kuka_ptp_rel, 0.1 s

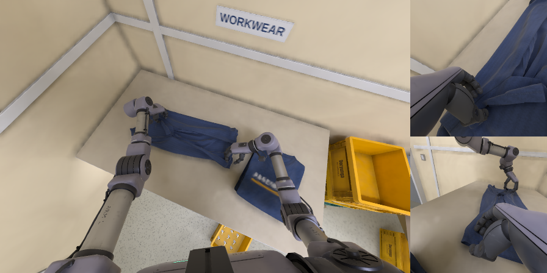R joints 2 19 81 -110 92 120, 346 -167 47, -41 30 -86, 44 89 9, 30, tips 15 24 124, 22 69 125, 5 70 125, -13 70 122, -33 70 109. L joints 46 1 40 25 -65 -53, 660 219 38, -7 7 -100, -69 72 10, 34, tips 15 -22 124, 23 -71 125, 5 -71 125, -13 -72 122, -33 -72 110. Torso joints 595. Base. Camera 216 -6 802, 36 -4 -93, -11 -99 0

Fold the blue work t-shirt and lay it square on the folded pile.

R: PTP_REL {A1 0.06, A2 0.26, A3 0.09, A4 0.26, A5 0.10, A6 0.11}
R: GRIP(34.6)
R: SET_thumb({thumb_x 0.0, thumb_y -1.4, thumb_z 0.0})
R: SET_index({index_x 0.2, index_y 1.6, index_z 0.0})
R: SET_ring({ring_x -0.1, ring_y 1.6, ring_z 0.0})
R: SET_little({little_x -0.3, little_y 1.5, little_z 0.0})
L: PTP_REL {A1 1.08, A2 -0.09, A3 -2.17, A4 1.00, A5 1.43, A6 -0.80}
L: GRIP(39.8)
L: SET_thumb({thumb_x 0.0, thumb_y 1.4, thumb_z 0.0})
L: SET_index({index_x 0.1, index_y -1.4, index_z 0.0})
L: SET_middle({middle_x 0.0, middle_y -1.4, middle_z 0.0})
L: SET_ring({ring_x -0.1, ring_y -1.3, ring_z 0.0})
L: SET_little({little_x -0.2, little_y -0.9, little_z 0.0})
